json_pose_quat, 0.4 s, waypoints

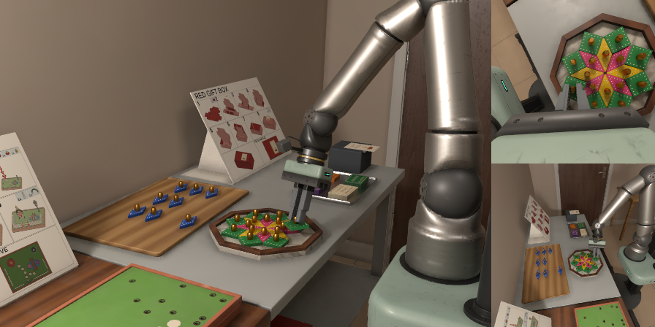R 356 11 64, 6 36 -93, 93 -37 -8, 12. Camera -93 1085 526, 46 -84 -28, -88 -48 1
{"arm": {"position": [0.356, 0.011, 0.064], "rotation": [0.137, -0.817, -0.546, -0.130], "gripper": 0.012}}

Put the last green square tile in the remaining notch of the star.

{"arm": {"position": [0.356, 0.010, 0.045], "rotation": [0.137, -0.811, -0.555, -0.128], "gripper": 0.000}}
